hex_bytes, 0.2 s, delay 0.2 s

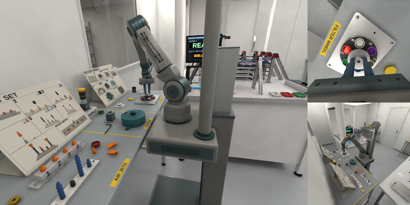R -68 356 1167, 0 100 0, -91 0 -42, 22. Base. Camera 420, -2 35 93, 100 5 0

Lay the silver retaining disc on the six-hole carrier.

803803829800800800D85800800800
